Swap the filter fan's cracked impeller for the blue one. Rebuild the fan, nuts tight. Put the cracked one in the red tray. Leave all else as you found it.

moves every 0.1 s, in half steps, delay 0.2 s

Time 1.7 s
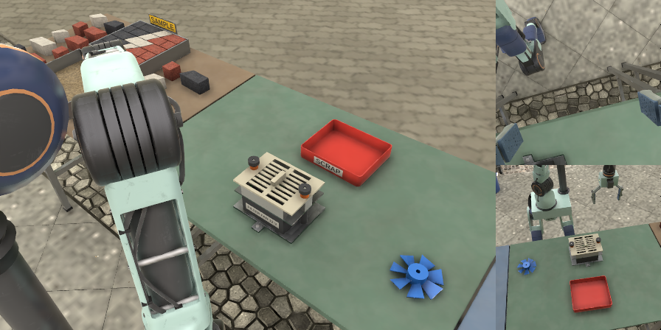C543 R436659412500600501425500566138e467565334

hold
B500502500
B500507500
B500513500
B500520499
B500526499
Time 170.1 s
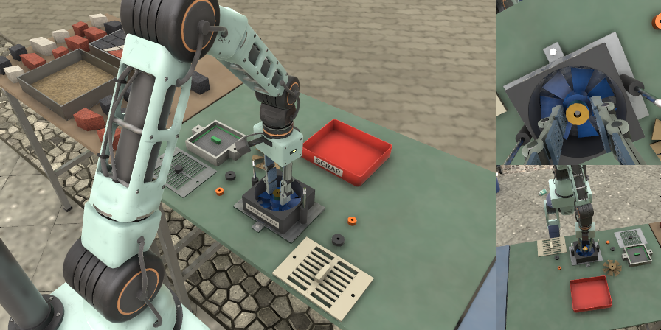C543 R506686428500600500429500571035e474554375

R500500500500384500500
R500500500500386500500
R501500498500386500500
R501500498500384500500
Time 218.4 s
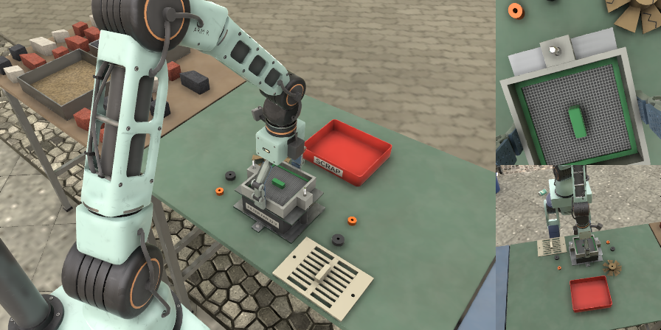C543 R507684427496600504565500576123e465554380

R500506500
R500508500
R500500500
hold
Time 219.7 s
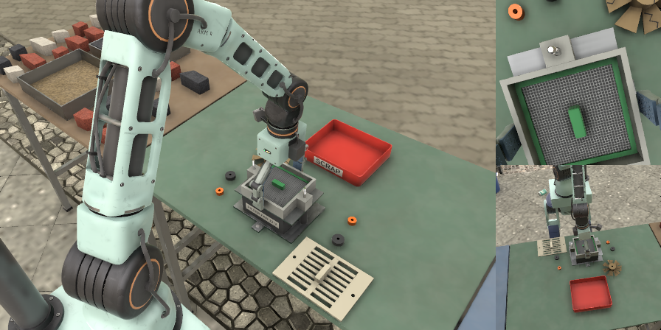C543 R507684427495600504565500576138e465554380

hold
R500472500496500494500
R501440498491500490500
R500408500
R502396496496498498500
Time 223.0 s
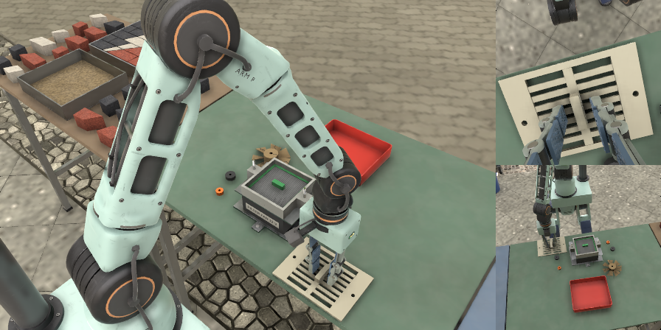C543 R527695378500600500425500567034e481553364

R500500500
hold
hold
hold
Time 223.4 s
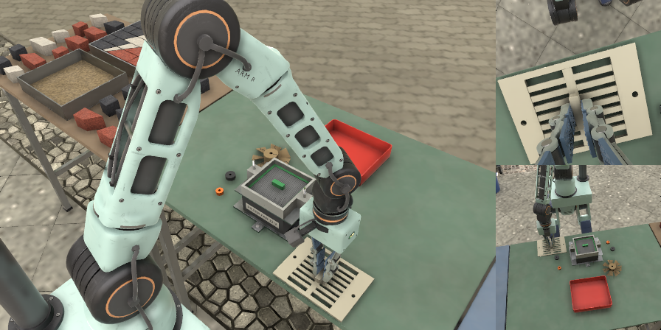C543 R527695378500600500425500567012e481553364

hold
hold
R500472500
R500440500
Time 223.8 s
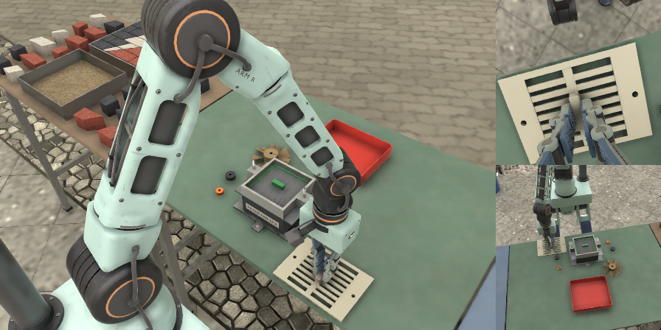C543 R527695378500600500425500567011e481553364

R500406500
R500386500
R499376502
R496384505
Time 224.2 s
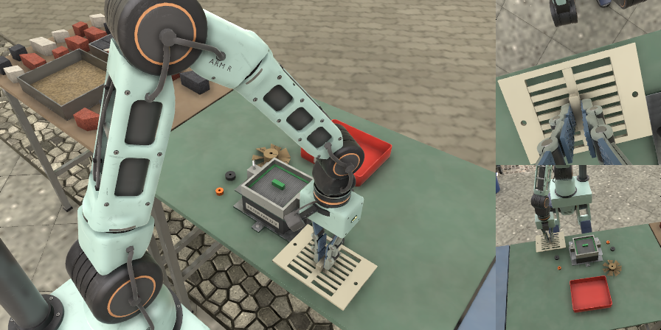C543 R527680378500600500425500567011e473548359

R494406515
R489434528
R479466552
R469492576
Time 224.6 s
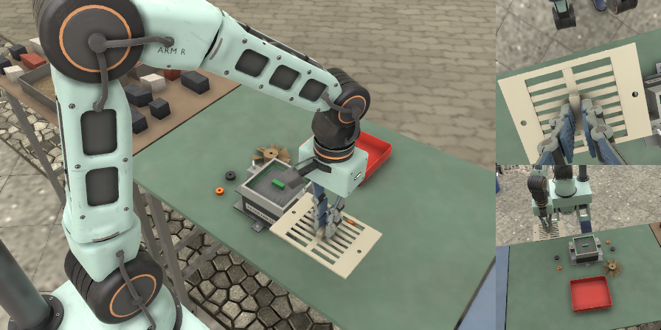C543 R526658381500600500426500567011e459543349

R461506599500498500500
R455512613
R450516620
R452516616
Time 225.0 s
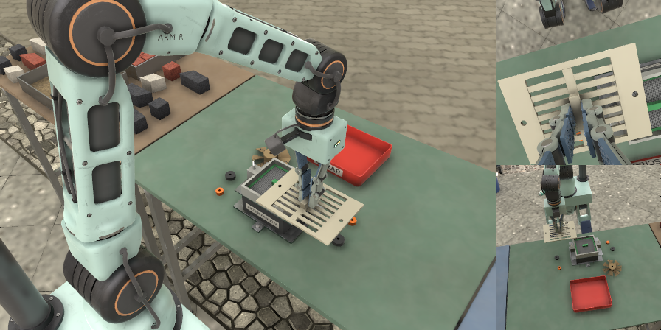C543 R519656398500600499425501566011e458543351

R458518602
R466520583
R477524555
R488526530
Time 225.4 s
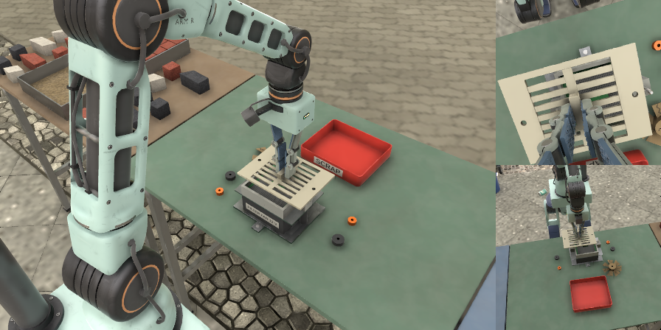C543 R509660422500600499425501566011e461546362

R495516511
hold
R500500500
hold
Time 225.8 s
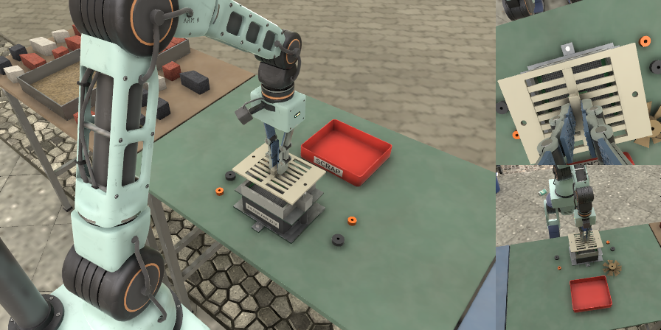C543 R507664428500600500425500566011e463548368

hold
hold
R501502498
R500506500
R500510500
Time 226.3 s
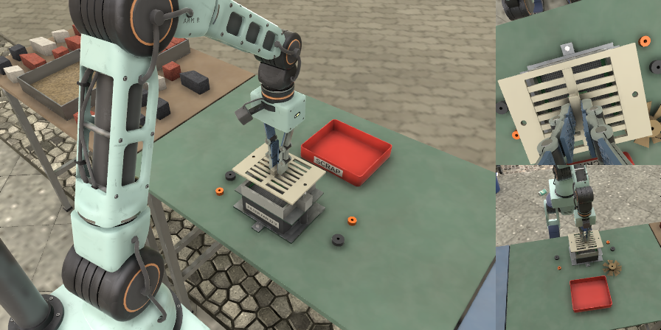C543 R507664428500600500425500566011e463548368

R500510500
R500510500
R500510500
R500512500
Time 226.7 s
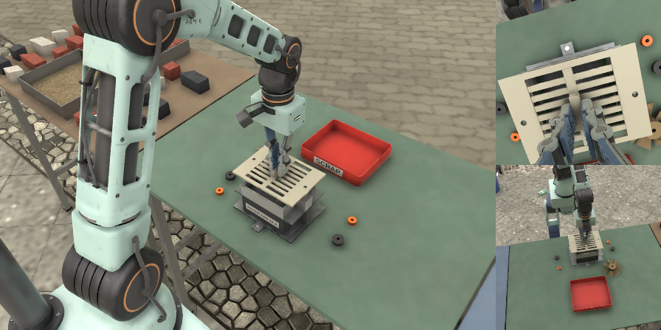C543 R507666428500600500425500566011e463548369

R500512500
R500510500
R500510500
R500510500
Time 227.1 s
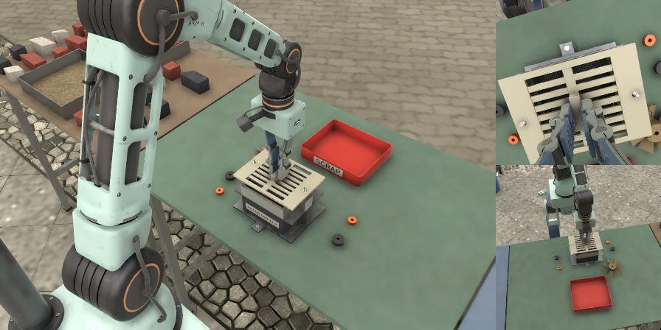C543 R507669428500600500425500566011e464549370

R500512500
R500510500
R500510500
R500510500
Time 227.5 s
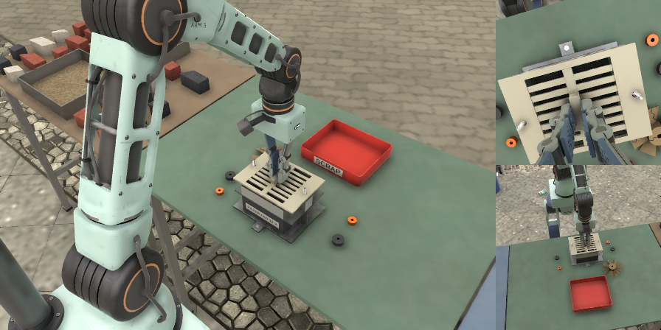C543 R507672428500600500425500566011e465550371

R500512500
R500500500
hold
hold
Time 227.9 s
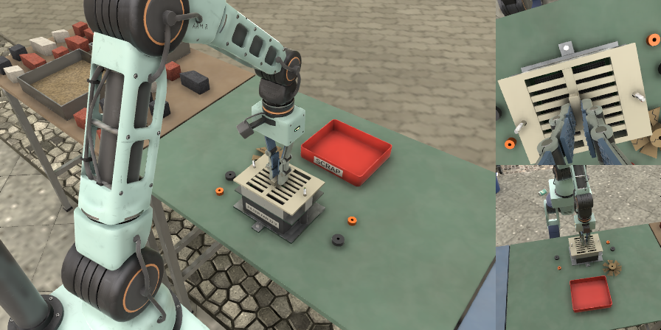C543 R507673428500600500425500566011e465550372

hold
hold
hold
R500500500500500500523
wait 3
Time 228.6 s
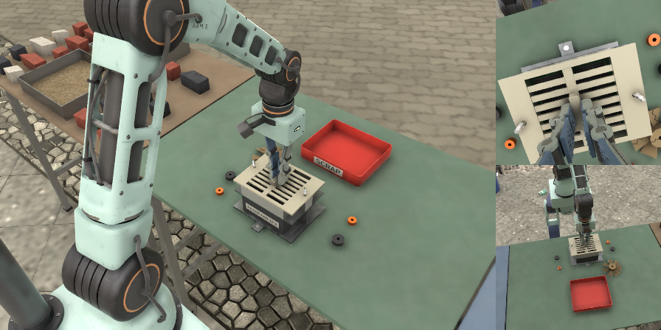C543 R507673428500600500425500566012e465550372

hold
hold
R500498500500496500500
R503478499500474500500
R508454497500446500500
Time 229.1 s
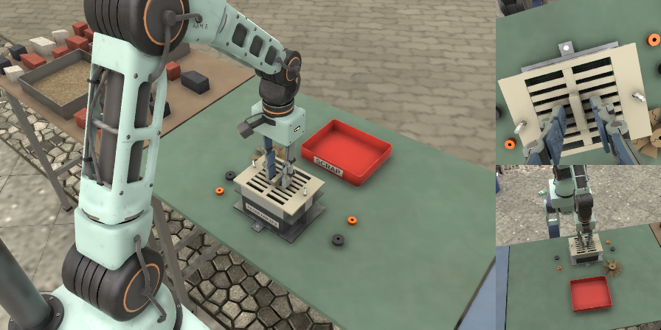C543 R507673428500600500425500566034e465550372

R524450490500428500500
R543462485500420500500
R572480478499416502500
R595498470499412502500
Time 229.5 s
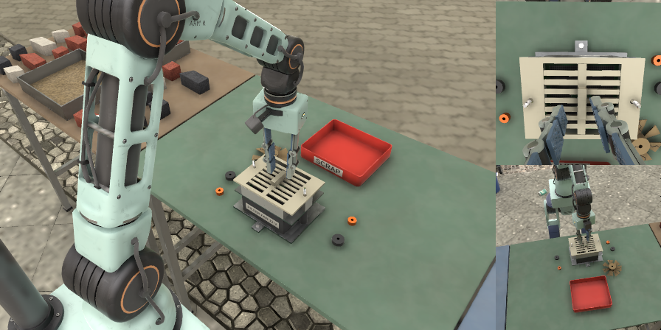C543 R509665427500600500407500536034e465548367

R610518465500408500500
R610534465501408498500
R597558469501406498500
R580580475500410500500
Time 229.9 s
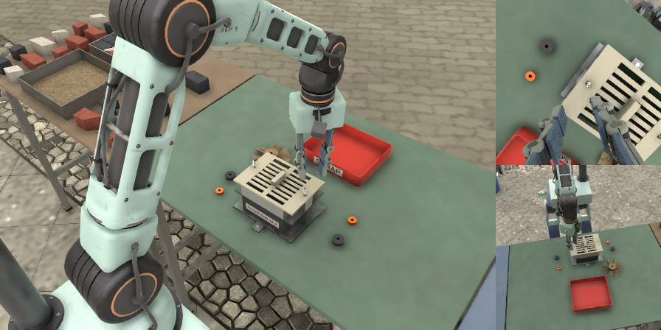C543 R528664421500600499404499472034e475551367

R558588481501412498500
R538582486503414499500
R520562493501420498500
R510544498501430498500
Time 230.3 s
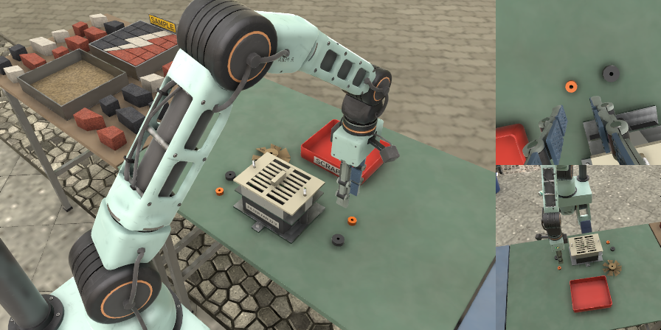C543 R546679415499600499443499418034e492560368

R504522502501456498500
R501508498
hold
hold
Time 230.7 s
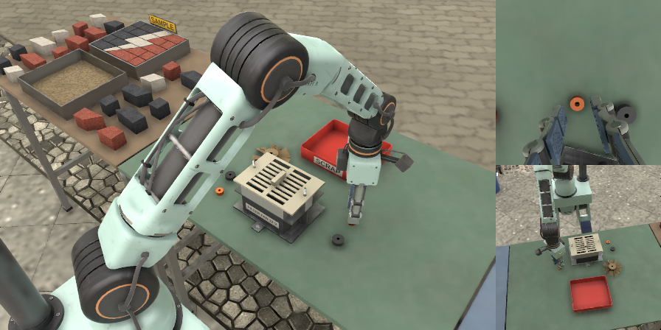C543 R549689414500600499488499401034e500566366

R499514502
R498530504
R498534504
R499526502
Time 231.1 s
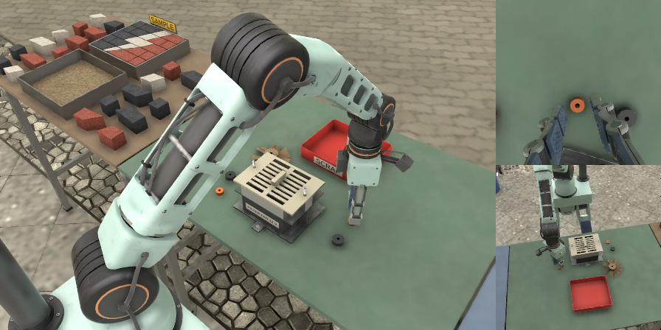C543 R549690414500600500489500401034e500566367

R500514500
hold
hold
R500498500500500500478
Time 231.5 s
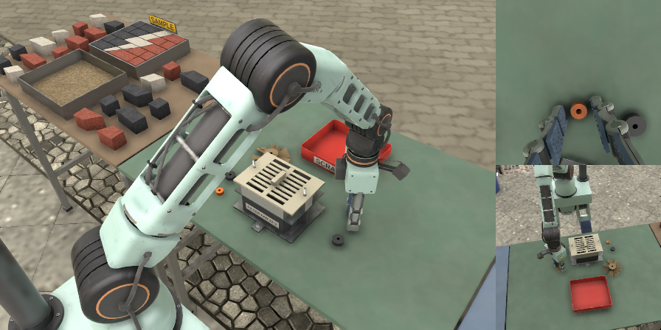C543 R548696415500600500489500401034e502569368

hold
R500500500
hold
hold
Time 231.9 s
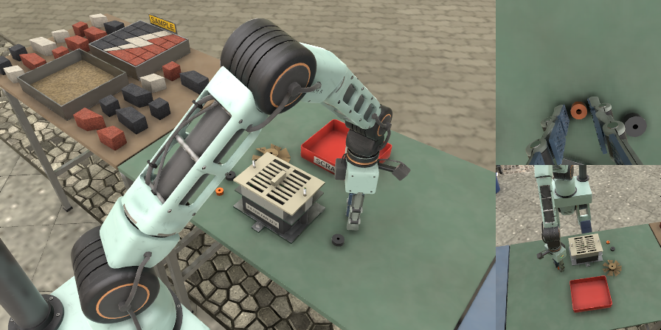C543 R548696415500600500489500401024e502569368

hold
hold
R500500500500500500490
hold
hold
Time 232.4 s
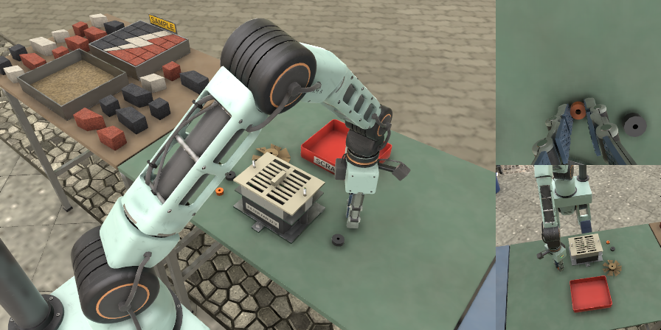C543 R548696415500600500489500401019e502569368

hold
hold
R498476499500490500500
R496450500502480501500
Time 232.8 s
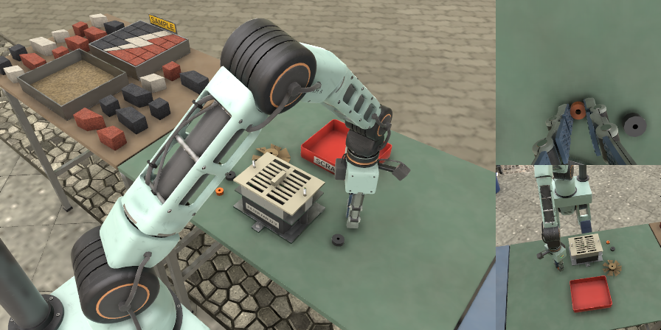C543 R548696415500600500489500401019e502569368

R485422500502474501500
R471406501500472500500
R447402502500472500500
R428412502499470502500
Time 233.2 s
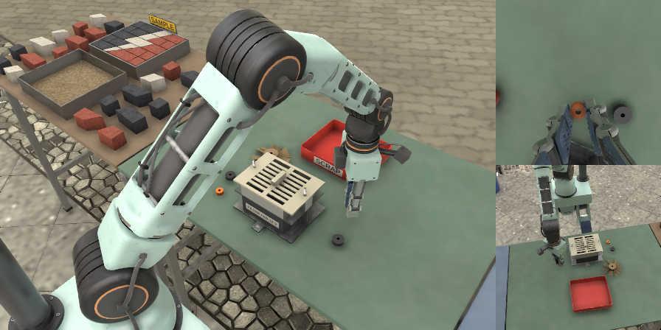C543 R546684415500600501504501400019e498564364

R419428503499470502500
R420442504499472502500
R429462503499474502500
R445482501499478502500
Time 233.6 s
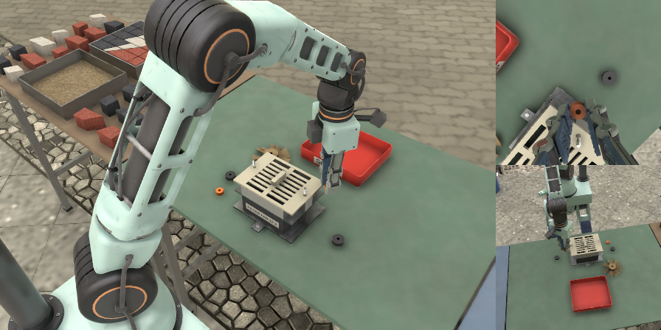C543 R531666415501600501526500403019e484553357

R467504501499486502500
R482518501
R493516501
hold
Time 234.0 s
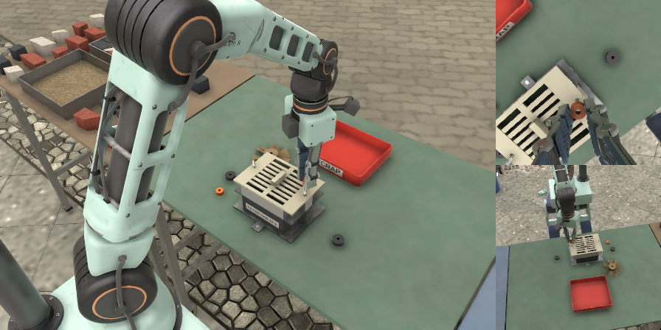C543 R521663415501600500539500408019e476548355

R500502500
hold
hold
R502504501
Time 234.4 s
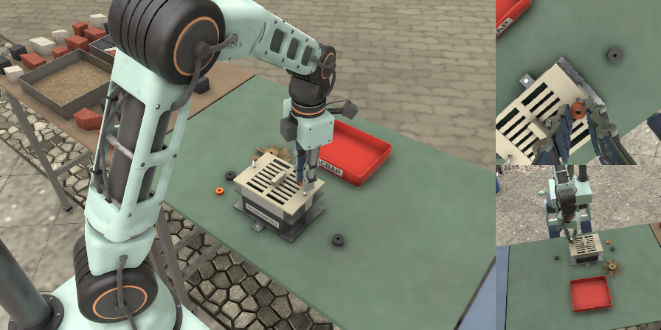C543 R520665416500600500539500408019e477549355

R502508501
R500512500
R500512500
R500512500
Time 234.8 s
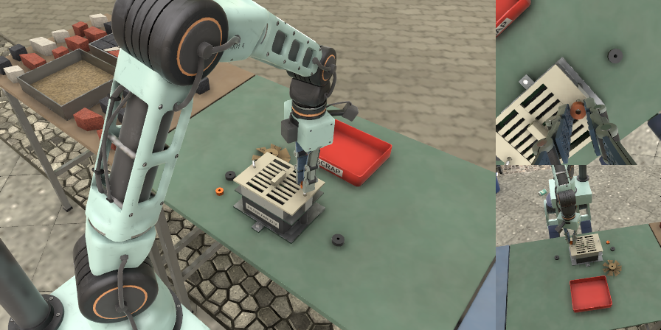C543 R520666416500600500539500408019e477549356

R500510500
R500510500
R500512500
R500512500
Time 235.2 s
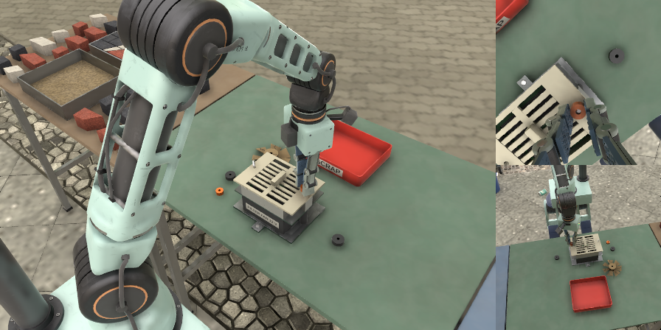C543 R520668416500600500539500408019e478550356

R500512500
R500512500
R500512500
R500500500
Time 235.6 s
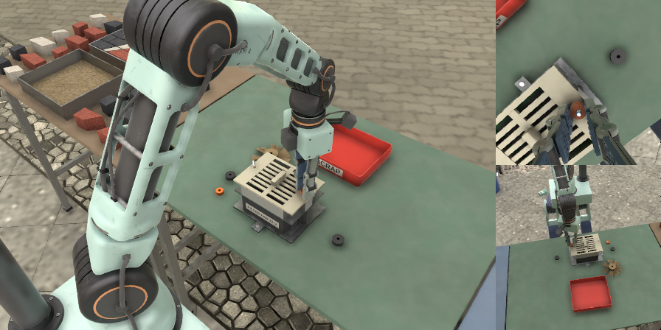C543 R520671416500600500539500408019e480550357

hold
hold
hold
hold
